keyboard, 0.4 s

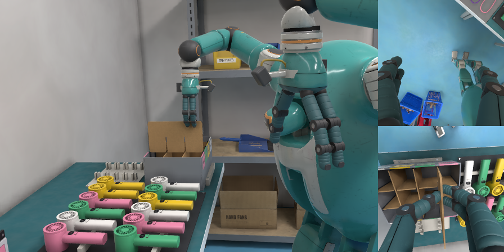R -8 287 1290, -3 100 -9, -17 -9 -98, 0, tips 0 -6 145, 12 7 146, -12 7 146. L 166 181 602, 0 100 0, -34 0 94, 126, tips 0 75 145, 12 -74 147, -12 -74 147. Base. Camera 497, -1 23 97, 100 5 0

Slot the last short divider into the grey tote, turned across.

R> a1 f11
